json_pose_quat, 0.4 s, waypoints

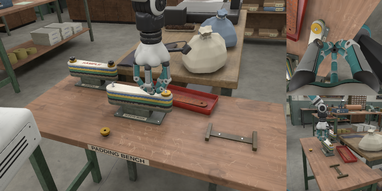R 482 -279 972, 0 0 -100, -72 69 0, 18, tips 0 -16 145, 17 -5 146, 11 14 146, -10 14 146, -16 -6 146. Base. Camera -136 -369 1333, 83 17 -53, 16 -99 -6
{"arm": {"position": [0.482, -0.279, 0.972], "rotation": [0.001, 0.393, -0.919, 0.001], "gripper": 0.018, "thumb": [0.000, -0.016, 0.145], "index": [0.017, -0.005, 0.146], "middle": [0.011, 0.014, 0.146], "ring": [-0.010, 0.014, 0.146], "little": [-0.016, -0.006, 0.146]}, "base": [0.000, 0.000, 0.000]}

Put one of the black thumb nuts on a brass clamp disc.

{"arm": {"position": [0.543, -0.309, 0.962], "rotation": [-0.001, 0.410, -0.912, 0.000], "gripper": 0.003, "thumb": [0.000, -0.004, 0.138], "index": [-0.003, 0.000, 0.134], "middle": [-0.001, -0.001, 0.134], "ring": [0.002, -0.001, 0.135], "little": [0.004, 0.001, 0.133]}}
